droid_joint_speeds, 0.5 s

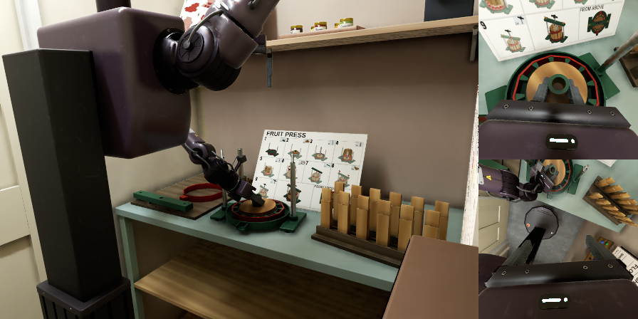R joints 159 40 -116 128 -77 53 147, 332 -147 480, 0 0 -100, 42 -91 0, 110. L joints 77 13 -129 90 -6 -47 120, 526 -49 71, 69 -31 -66, -41 -91 0, 35. Torso joints 854. Base. Camera -443 -628 495, 81 54 -23, 54 -84 -5

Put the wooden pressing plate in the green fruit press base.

[0.00, 0.00, 0.00, 0.00, 0.00, 0.00, 0.00, 0.00, -0.08, -0.02, 0.13, -0.13, -0.22, 0.12, 0.03, 1.00, 0.000, 0.000, 0.000, 0.000]
